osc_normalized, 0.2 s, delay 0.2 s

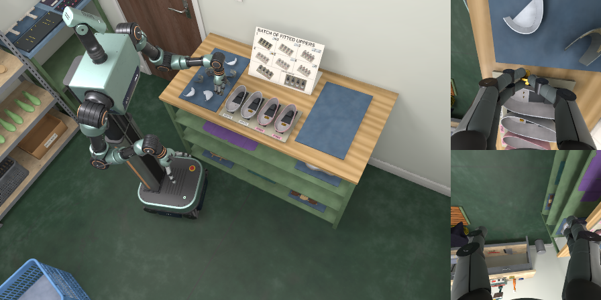R 362 -254 200, 37 0 -93, 26 96 10, 126, tips 0 -75 146, 12 74 147, -12 74 147. L 439 318 94, -5 -12 -99, 32 94 -13, 3, tips 0 12 145, 12 -8 147, -12 -8 147. Base. Camera 942 -939 1726, -21 46 -86, 97 19 -14

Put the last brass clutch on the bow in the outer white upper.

[0.000, -0.002, 0.000, 0.000, 0.000, 0.000, -1.00, 0.000, 0.000, 0.000, 0.000, 0.000, 0.000, 0.000, 0.000, 0.000, 0.193, -0.084, -0.048, -0.024, 0.006, -0.014, 1.00, 0.000, 0.000, 0.000, 0.000, 0.000, 0.000, 0.000, 0.000, 0.000, 0.000, 0.000, 0.000]
